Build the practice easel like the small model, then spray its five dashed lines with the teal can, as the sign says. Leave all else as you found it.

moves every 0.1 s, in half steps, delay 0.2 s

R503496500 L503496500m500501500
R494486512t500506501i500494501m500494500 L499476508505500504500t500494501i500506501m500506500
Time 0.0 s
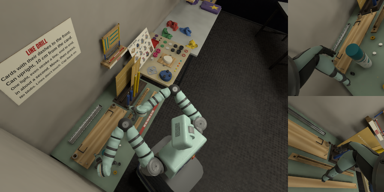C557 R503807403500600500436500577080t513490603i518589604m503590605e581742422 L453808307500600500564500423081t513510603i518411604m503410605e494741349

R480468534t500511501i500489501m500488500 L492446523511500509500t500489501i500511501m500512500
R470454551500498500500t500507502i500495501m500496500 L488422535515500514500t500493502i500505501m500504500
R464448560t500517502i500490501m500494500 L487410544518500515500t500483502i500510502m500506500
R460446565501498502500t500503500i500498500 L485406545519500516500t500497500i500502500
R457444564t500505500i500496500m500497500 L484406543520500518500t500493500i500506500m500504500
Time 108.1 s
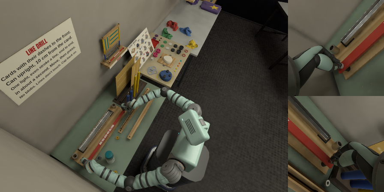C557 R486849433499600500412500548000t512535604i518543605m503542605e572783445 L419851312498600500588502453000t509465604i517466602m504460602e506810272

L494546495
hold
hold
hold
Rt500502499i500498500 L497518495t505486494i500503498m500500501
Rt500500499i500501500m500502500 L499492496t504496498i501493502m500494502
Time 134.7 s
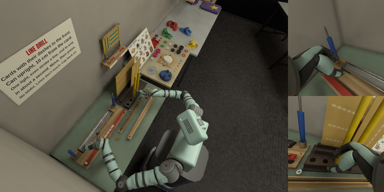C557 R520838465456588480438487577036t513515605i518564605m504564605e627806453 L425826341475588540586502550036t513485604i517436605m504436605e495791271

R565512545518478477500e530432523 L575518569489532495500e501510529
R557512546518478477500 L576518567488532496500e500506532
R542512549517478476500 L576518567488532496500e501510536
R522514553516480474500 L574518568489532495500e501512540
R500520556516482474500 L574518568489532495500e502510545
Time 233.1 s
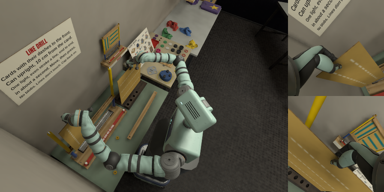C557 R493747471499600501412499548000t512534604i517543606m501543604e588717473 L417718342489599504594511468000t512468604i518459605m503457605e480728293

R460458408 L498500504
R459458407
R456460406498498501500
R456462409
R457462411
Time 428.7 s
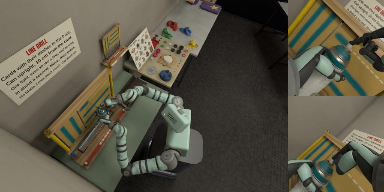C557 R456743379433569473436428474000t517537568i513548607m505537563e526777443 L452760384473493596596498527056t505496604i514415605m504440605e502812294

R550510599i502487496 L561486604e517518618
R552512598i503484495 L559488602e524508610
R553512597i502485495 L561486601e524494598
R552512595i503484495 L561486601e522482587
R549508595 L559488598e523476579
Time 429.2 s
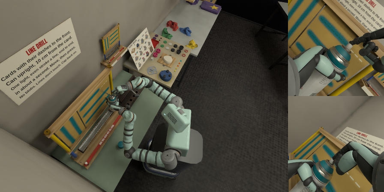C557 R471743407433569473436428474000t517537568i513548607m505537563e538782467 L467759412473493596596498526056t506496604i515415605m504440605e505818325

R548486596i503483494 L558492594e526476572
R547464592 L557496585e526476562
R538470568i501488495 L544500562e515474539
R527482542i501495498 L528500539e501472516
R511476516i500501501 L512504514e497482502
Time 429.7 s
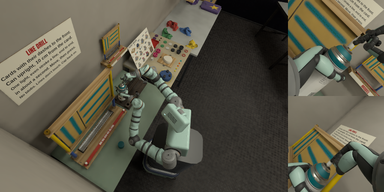C557 R484739433434570473435429474000t517537568i516534602m505537563e555783484 L482760438474493596596499526056t508497604i517416606m504440605e513813347

R503464500i499503501 L502502499t504471499e498494497
R502472496i499503501 Le498496497
R505488497i499504502
Ri499505502 L504496499
Ri500501500
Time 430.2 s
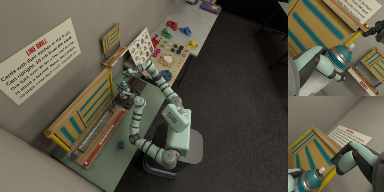C557 R486733437434571474434429474000t517537568i515537603m505537563e558780485 L484761441473494596596499527056t507497604i517416606m504440605e513810349

R502496496i500501500
hold
R501496492i500501500 L500494493
R500496490i500499500 L500494493
R499496491 L500496493
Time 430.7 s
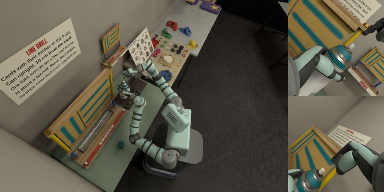C557 R486733438434571474434429474000t517537568i515540604m505537563e558779485 L484761442473494596596499527056t507497604i517416606m504440605e513809349

hold
Ri500501500
hold
L504494495
hold
Rt500500508i499509503m500500504
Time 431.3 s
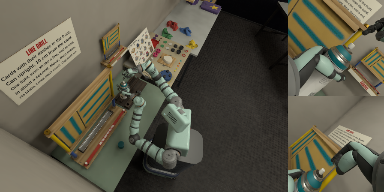C557 R486733437434571474434429474000t517537568i515539604m505537563e557779485 L483761441473495596596499527056t507497604i517416606m504440605e513810349

Rt498491526i499525504m499503519
Rt496470536i501535503m498522537
Rt496454528i503540497m499542537
Rt497459513i503529496m499550524
Rt499476501i503518496m500531509
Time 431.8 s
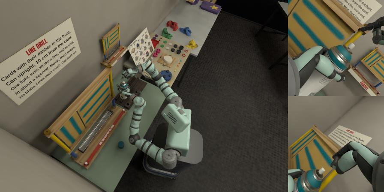C557 R486733437434571474434429474005t516531590i514559608m504539581e557779485 L483761441473494596596499527056t507497604i517416606m504440605e513810348

Rt500490498m500517501 Lt504471499i498518502
Rt500496499m500507500
hold
hold
hold
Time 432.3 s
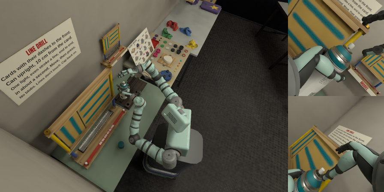C557 R486733437434571474434429474080t513491603i518586605m504587606e557779485 L484761441473494596596499527056t507497604i516416606m504440605e513810348

Rm500501500
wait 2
L501516467500502500500
L500536434e485552444
L498548416500502500500e486562427
L497550412500504500500e491564418
L500552412500504500500e495560413
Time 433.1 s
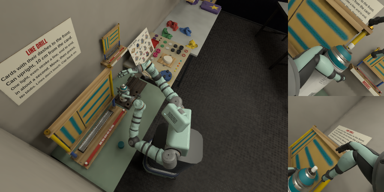C557 R486733437434571474434429474080t513490603i518587605m503590606e557779485 L483765434474494596597499526056t506497604i516416606m504440605e511816343

L500554412500504500500e509568415
R503496498 L500554412500504500500e534582427
L498552413500504500500e554588438
L499548418500504500500e551574437
L498542428
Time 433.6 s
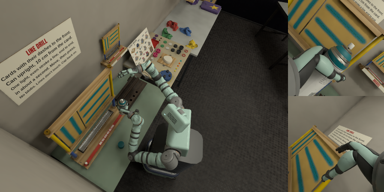C557 R486733437434571474434429474080t513490603i518587605m503590606e557779485 L483781411478494597597499522056t506497604i516416606m504440605e514835321

L499524457
L501506484
hold
hold
hold
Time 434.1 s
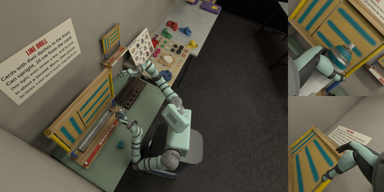C557 R486733436434571474434429474080t513490603i518587605m503590606e557779485 L482790396479494598598499521056t506497604i516416606m504440605e522847309

hold
hold
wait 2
B500503504
B500513518
L501496494 B501526535
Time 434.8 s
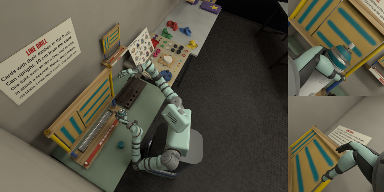C557 R486733437434571474434429474080t513490603i518587605m503590606e557779485 L482790397479494598598499521056t506497604i516416606m504440605e522847309

B501537549
R496494476502500499500 B500544558
B500546561
B500543557
R511496512 B500534545
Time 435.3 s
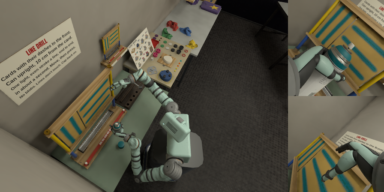C557 R472734403439571464439430465080t513490603i518587605m503590606e536779460 L474790363465494594594498535056t506497604i516416606m504440605e527847281

B500522529
B500508512
hold
hold
hold
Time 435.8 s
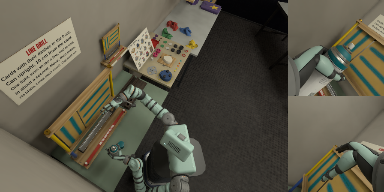C557 R465733366445571457444430456080t513490603i518587605m503590606e520779434 L473790327453493588588499547056t506497604i516416606m504440605e536847256

hold
hold
hold
hold
hold
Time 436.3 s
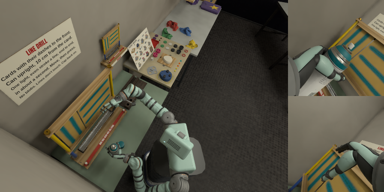C557 R465733368445571456444429456080t513490603i518587605m503590606e520779435 L473790329453494588588499547056t506497604i516416606m504440605e536847256

hold
R510538490503508493500t500504501i500498500m500497499 L490522497
R519580482506514484500t500507502i500499500m500499500 L476552497
R521598481507518478500t500513503i500495501m500497500 L469570497e526518477
R519598482507518478500t500502500i500501499m500497500 L464576498t503471499i499517502e526514477
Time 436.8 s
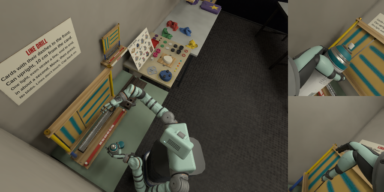C557 R466737368445572458442431457080t513490603i518586605m503589605e521780436 L472792329453494588588499547056t506497604i516416606m504440605e537847256

R518598480508518480500t500505501i500501500m500497500 L463580496e525514487
R518598480508518480500t500508501i500499500m500496500 L463580496e522516497
R519598482507518478500t500496499i500504498m500499500 L463580496e518516502
R519598482507518478500 L466578497499500498500e516514509
R519598482507518478500i500505499 L479570498e518514512
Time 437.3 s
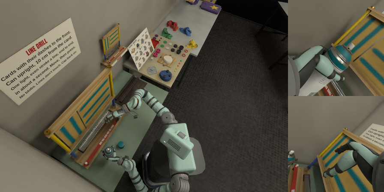C557 R470766364454584472423446466071t513500606i518581607m504585605e526785442 L461814329453494588588499547056t505497604i515416606m504440605e544852252

R521598481507518478500 L489562498e519514513
R521598481507518478500 L496550498
R519598482507518478500i500499500 L502538499
R517598483507518478500 L502520499t506471500m501506498
R519598482507518478500e474534470
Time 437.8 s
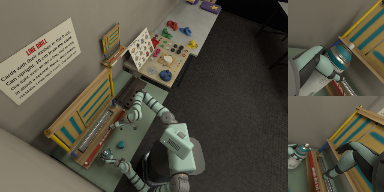C557 R475794359468593484409465478078t513494604i518585605m504584605e524788440 L455834329453494588588499547056t505497604i515416606m504440605e550857256

R518598480507518478500e473540465
R516598481508518480500e475540464
R517598483508518480500e478540464 L504494499
R520598483508518480500e482544464
R517592486506516484500e488548469
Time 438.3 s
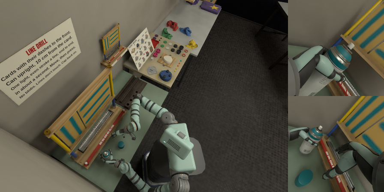C557 R480823355486599494401485493078t513494604i518584605m504584605e518797432 L455837329453494588588499547058t506498604i515416606m504440605e552858257

R512584489504512488500
R507568493501506492500
R505548497500502497500
R504524499
R504504499500500500500
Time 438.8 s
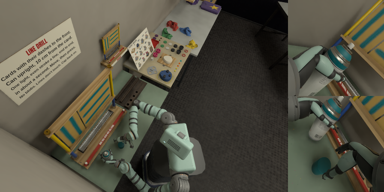C557 R484848352499600500400500506078t513494604i518584605m504584605e515809425 L455837329453494588588499547058t506498604i515416606m504440605e552858257

hold
R502496499
R502500499 L502496499
R502514499 L502500499
R502530499 L502504499499502498500
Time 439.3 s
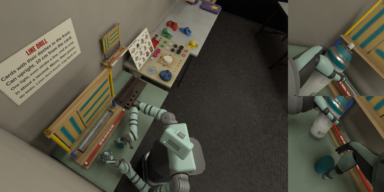C557 R484852352500600500400500506078t513494604i518584605m504584605e516812425 L455837329453494588588499547058t506498604i515416606m504440605e552858257

R504536499 L502506499
R504534499 L502506499
R502532499 L502504499
R502526499 L502502499
R504514499
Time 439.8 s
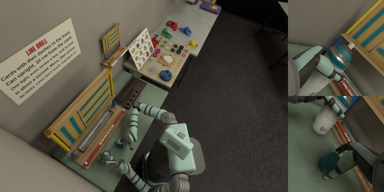C557 R484861352500600500400500506078t513494604i518584605m504584605e518817425 L455839329454495588589498546058t506498604i515416606m504440605e552858257

hold
R500498500
Rt500504500i500497500m500497500
Rt500506500i500495500m500495500
Rt500506500m500495500
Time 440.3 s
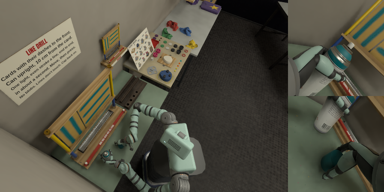C557 R484864352500600500400500506078t513494604i518584605m504584605e519819425 L455839329454495588589498546058t507498604i516416606m505440605e552858257

Rt500506500i500496500m500495500
Rt500506500i500496500m500495500 L502500499500500500500
Rt499507500i500496500m500495500
Rt500506500i500496500m500495500
Rt500506500i500496500m500495500
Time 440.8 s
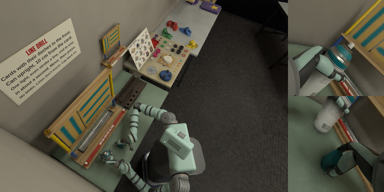C557 R484864352500600500400500506061t513503604i517577606m504577605e519819425 L455840329453495588589498546058t508498604i516416606m505440605e552858257

Rt500505500i500496500m500495500
Rt499500500i500496500m499500500
Ri500501500
Rt501513500i500494500m500496500
Rt502527496i500486499m501491499 Lt502470499i498516502m500505498
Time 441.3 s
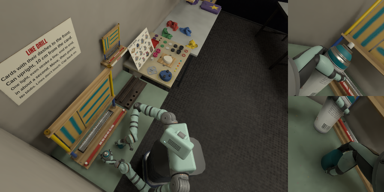C557 R484864352500600500400500506054t513506604i517573605m503573605e519819425 L455840329454495588589498546058t508498605i516416606m505440605e552858257

Rt503535492i500478497m501488498
Rt503532492m500488498
Rt503532491i499477496m500486497
hold
hold
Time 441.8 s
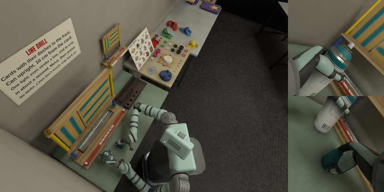C557 R484864352500600500400500506049t513510605i518573605m503573605e519819425 L455839329454495588589498546058t507498604i515416606m505440605e552858257

hold
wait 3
R501498502 Lt501470499i499517503
hold
hold
hold
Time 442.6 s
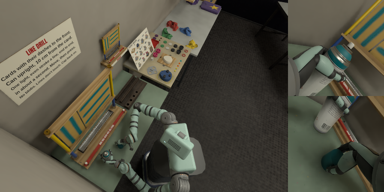C557 R484864352500600500400500506049t513510604i518572605m503572605e519819425 L455839329454495588589498546057t507498604i515416606m505440605e552858257

R500474497
R500448497502500499500
R499432496
R495422493
R486414490499498498500
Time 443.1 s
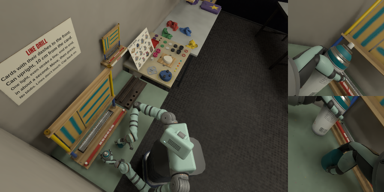C557 R484857352500600500400500506049t513510604i518572605m503572605e518817425 L455839329454495588589498546057t506497604i515416606m505440605e552858257

R478408486
R472406478500496500500
R468408469500494500500
R464414459500492500500
R462418453500492500500
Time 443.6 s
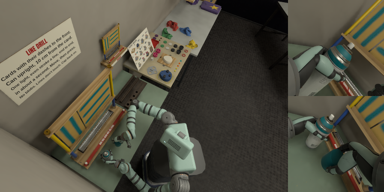C557 R478833348501600500400501503049t513510604i518572605m503572605e511802422 L455840329453495588589498546057t506497604i515416606m505439605e552858257

R459422448500492500500
R458428444500490500500
R456432441498490501500e480482433
R454440442498490501500
R459468448500490503500
